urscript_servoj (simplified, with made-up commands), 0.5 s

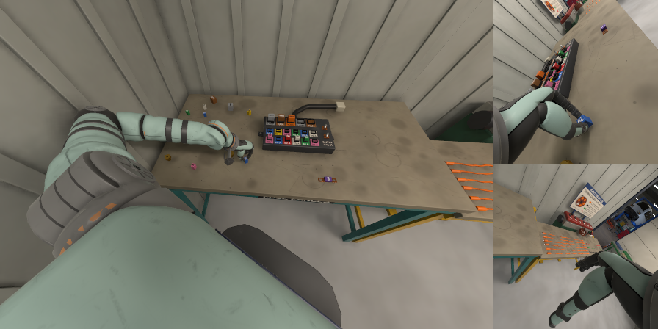R joints 110 122 -88 121 -121 93 -161, 357 -472 377, 0 0 -100, 91 -42 0, 81, tips 13 -10 103, 18 89 104, 3 90 105. L joints 21 76 -47 122 53 -48 51, 386 282 26, 0 0 -100, -91 41 0, 2, tips 13 -27 104, 14 -47 105, 5 -37 60. Torso joints 337. Base. Camera 72 41 575, 44 33 -83, 57 -82 -2
right: servoj([1.9268, 2.1357, -1.5291, 2.1108, -2.1203, 1.6229, -2.8070])
right: rq_move(0)
right: set_thumb([0.013, -0.010, 0.103])
right: set_index([0.018, 0.089, 0.104])
right: set_middle([0.003, 0.090, 0.105])
left: servoj([0.3586, 1.3222, -0.8119, 2.1241, 0.9246, -0.8440, 0.8875])
left: rq_move(248)
left: set_thumb([0.013, -0.027, 0.104])
left: set_index([0.014, -0.047, 0.105])
left: set_middle([0.005, -0.037, 0.060])
set_torso([0.337])
set_base([0.000, 0.000, 0.0000])

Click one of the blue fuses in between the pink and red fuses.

left: servoj([0.4227, 1.4065, -0.7403, 2.2525, 1.0300, -1.0268, 1.1084])
left: rq_move(255)
left: set_thumb([0.014, -0.041, 0.100])
left: set_index([0.016, -0.033, 0.100])
left: set_middle([0.005, -0.037, 0.056])
set_base([0.000, 0.000, -0.0001])
